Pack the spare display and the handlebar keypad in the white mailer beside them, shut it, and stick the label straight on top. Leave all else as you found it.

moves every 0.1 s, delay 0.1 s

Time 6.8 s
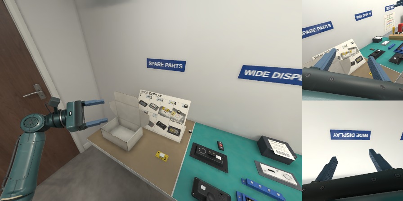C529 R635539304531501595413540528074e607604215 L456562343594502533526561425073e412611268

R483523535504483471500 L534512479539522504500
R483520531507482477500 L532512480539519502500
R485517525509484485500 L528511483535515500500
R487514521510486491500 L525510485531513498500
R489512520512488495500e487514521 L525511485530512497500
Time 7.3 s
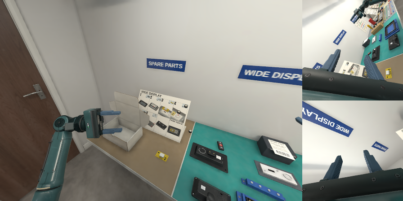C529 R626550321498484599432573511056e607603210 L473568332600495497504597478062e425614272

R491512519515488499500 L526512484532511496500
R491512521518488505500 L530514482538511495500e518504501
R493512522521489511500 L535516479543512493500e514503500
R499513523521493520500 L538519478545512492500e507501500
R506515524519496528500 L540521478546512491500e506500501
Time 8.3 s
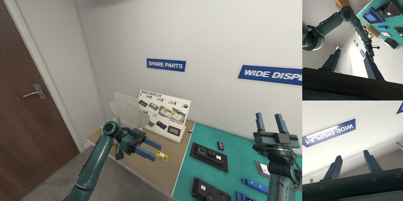C529 R630570348526442577404495528056e565617252 L512589310587516453543522587062e440616274

R508538524483504531500 L529520484535511499500
R504534519482503524500 L525518487530510500500
R501534516482502520500e570487475 L523517489528510501500
R497537516479500519500e563478488 L523517490528511502500
R492540517475498519500 L524518489530512503500
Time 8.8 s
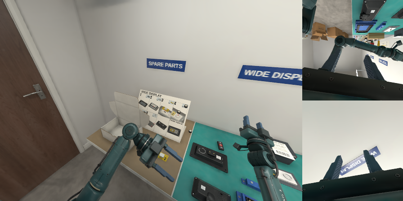C529 R633590361549488586418460541056e591613242 L527600303577544454561470573062e444614278

R488542515472496517500 L526521488534514505500
R485543513470494516500 L527522488537515507500
R482541510468493514500e524473523 L528523489540517509500e517490517
R480539506467491511500e514476527 L529523490542519511500e522487519
R479534502469489508500 L528522491542519513500e525483520
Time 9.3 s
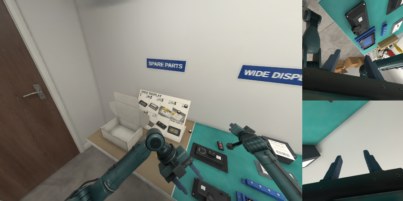C529 R625613368537548580425465556056e607598251 L542611296558578477581445520062e452609287

R482528499471489505500 L526521493542518514500e529481519
R485524497474490502500 L524518495541516515500
R488520496477490499500 L522516496538514515500
R491515496481492498500 L519512496532512513500
R494510496485494497500 L515509497526510511500
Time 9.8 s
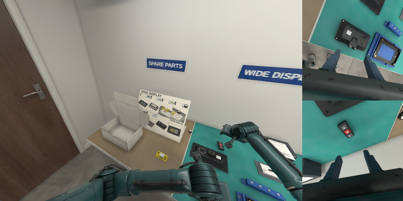C529 R618626367523581555417488554056e607591262 L554621293536590523590473465062e466600294

R497507497490495498500 L511506498519507508500
R499504498494496498500 L507504499513505505500
R500502499497498499500 L504502499507503503500
R499500500499500500500
hold
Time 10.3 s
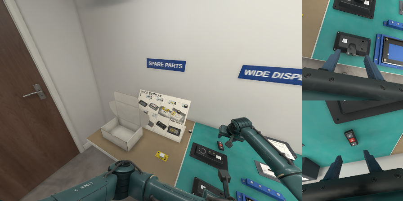C529 R616629366522588542412500548056e605588268 L560624292528583549586501449062e477594295

hold
R501515502500501500500 L502514504
R501530505500502500500 L505529509499499500500
R501537507 L506537512
R503535507500501500500 L506536510
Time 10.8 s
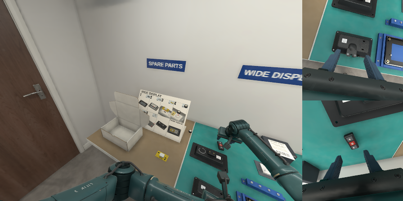C529 R616638367523588541413500549056e601589270 L561632295527583548587500450062e476596294

R503528505 L505529507
R502519504 L504520505
R501509502 L502510502
L500503500
R500500500
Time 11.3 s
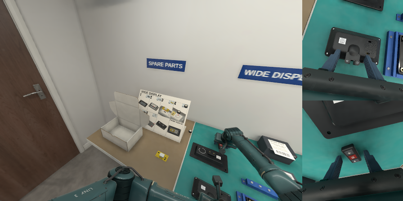C529 R618649370523588541413500550056e597590273 L563643298528583548587500450062e476598292

hold
R500500500500500500460 L500500500500500500460
R500500500500500500460 L500500500500500500460
R500500500500500500460 L500500500500500500460
R500500500500500500460 L500500500500500500460
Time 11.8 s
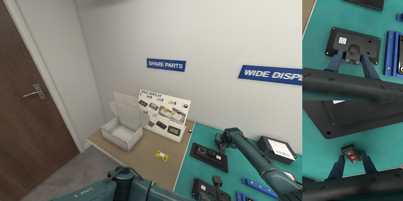C529 R618649370523588541413500550034e597590273 L563644298528583548587500450040e476598292

R500500500500500500466 L500500500500500500460
R500500500
R500498500 L500498500
R500492500 L500491501
R500483500 L500482501
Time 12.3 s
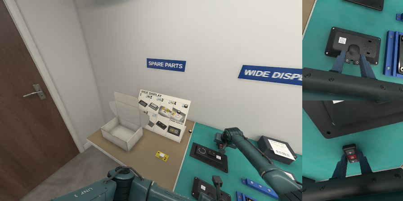C529 R618647369523588541413500550029e598589273 L563642298528583548587500450036e476597292

R500471501 L500471500
R500460501 L498461501501499500500e503492506
R499451500501498500500 L488457507501497500500
R497447499502495499500 L477458513500496500500
R489447497503494499500 L466464519500496499500
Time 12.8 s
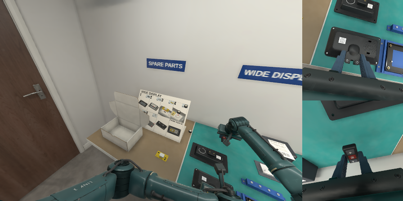C529 R617625369523587543412500547029e604585271 L558622301526583549588500453036e474593298

R478453493503493500500 L459473522501495500500
R466465487503492499500e506503491 L453484523501495500500
R457477483503491499500e502509489 L451493523501495500500
R451488482503491499500 L449500524501494500500
R448495481503490500500 L449502524501493500500
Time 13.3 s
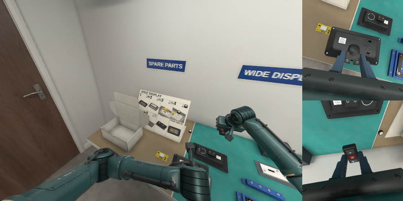C529 R598608362517584552406499533029e608587266 L533615313523582552592500461036e452592305

R447499480504490500500 L450501523501492500500e452501500
R447500479504490499500 L450498523501491500500e453499498
R446500480504490499500 L449495522501491500500e454495497
R447500481504490499500 L449493522502490500500
R447500480503490499500 L449492521502490500500
